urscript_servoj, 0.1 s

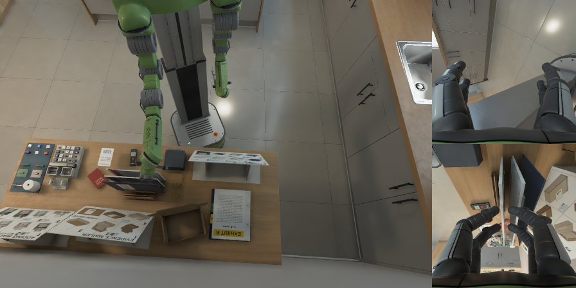R joints 14 10 67 26 29 -134 55, 538 -397 1039, -14 -32 -94, 92 -40 0, 13, tips 19 -15 147, 18 15 147, -18 14 147, -18 -14 146. L joints -13 -32 2 69 42 -115 -135, -102 225 698, -81 13 -57, 58 -2 -82, 126, tips 19 74 147, 18 -74 146, -18 -74 147, -18 74 147. Torso joints 823. Base. Camera 948 -165 2199, -34 13 -93, 34 94 0
servoj([0.2357, 0.1804, 1.1673, 0.4485, 0.5018, -2.3410, 0.9515]) # right
rq_move(228) # right
set_thumb([0.019, -0.015, 0.147]) # right
set_index([0.018, 0.015, 0.147]) # right
set_middle([-0.018, 0.014, 0.147]) # right
set_ring([-0.018, -0.014, 0.146]) # right
servoj([-0.2321, -0.5571, 0.0291, 1.2047, 0.7254, -2.0038, -2.3634]) # left
rq_move(0) # left
set_thumb([0.019, 0.074, 0.147]) # left
set_index([0.018, -0.074, 0.146]) # left
set_middle([-0.018, -0.074, 0.147]) # left
set_ring([-0.018, 0.074, 0.147]) # left
set_torso([0.823])
set_base([0.000, 0.000, 0.0000])

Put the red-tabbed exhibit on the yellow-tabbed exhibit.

servoj([0.2534, 0.1453, 1.1266, 0.4886, 0.4613, -2.2616, 0.8994]) # right
set_middle([-0.018, 0.015, 0.147]) # right
servoj([-0.2298, -0.5558, 0.0291, 1.2036, 0.7245, -2.0054, -2.3640]) # left
